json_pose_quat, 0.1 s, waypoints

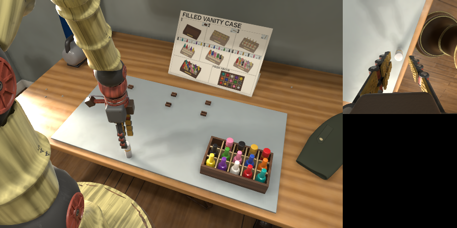R 408 157 120, 0 0 -100, -90 -43 0, 43. Base. Camera -22 -247 820, 61 32 -72, 45 -89 -1
{"arm": {"position": [0.408, 0.157, 0.120], "rotation": [0.000, 0.847, -0.532, 0.001], "gripper": 0.043}, "base": [0.000, 0.000, 0.000]}

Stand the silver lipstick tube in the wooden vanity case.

{"arm": {"position": [0.411, 0.158, 0.088], "rotation": [-0.002, 0.851, -0.526, 0.000], "gripper": 0.003}}
